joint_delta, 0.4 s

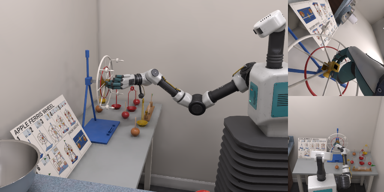R joints 49 17 83 61 -45 -126, 773 -275 300, 99 -16 2, 16 99 0, 24, tips 15 29 124, 25 67 125, 6 68 126, -10 43 56, -22 41 51. Torso joints 258. Base. Camera 604 1148 738, -2 -94 -34, -100 0 4

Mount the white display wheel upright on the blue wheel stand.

R550494413531508443485t504532486i497482495m499482492r500500500l501500500 B500500500
